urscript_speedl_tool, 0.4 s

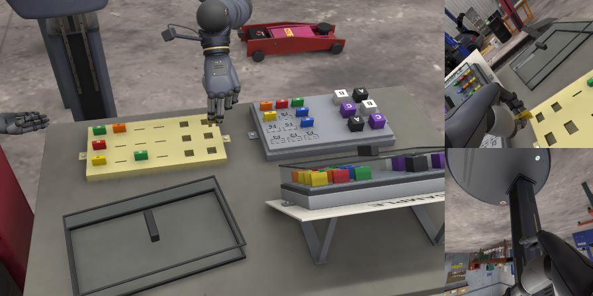R -601 983 1119, 95 -20 24, 2 80 61, 96, tips 15 -12 123, 21 106 124, 4 106 125, -13 107 122, -28 104 102. L -16 686 802, 0 100 -4, -17 4 98, 4, tips 15 -38 124, 24 -57 125, 7 -57 125, -10 -42 57, -22 -41 52. Base. Camera 1666, 0 70 71, 100 0 0

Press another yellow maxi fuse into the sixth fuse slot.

speedl(in_tool([0.000, 0.000, 0.000, 0.00, 0.00, 0.00]), a=5) # right
rq_move(0) # right
set_thumb([0.000, 0.000, 0.000]) # right
set_index([0.000, 0.000, 0.000]) # right
set_middle([0.000, 0.000, 0.000]) # right
set_ring([0.000, 0.000, 0.000]) # right
set_little([0.000, 0.000, 0.000]) # right
speedl(in_tool([-0.260, 0.019, 0.010, 0.00, -0.01, -0.01]), a=5) # left
rq_move(255) # left
set_thumb([0.000, 0.000, 0.000]) # left
set_index([0.000, 0.000, 0.000]) # left
set_middle([0.000, 0.000, 0.000]) # left
set_ring([0.000, 0.000, 0.000]) # left
set_little([-0.001, -0.003, -0.003]) # left
set_base([0.000, 0.000, 0.000])
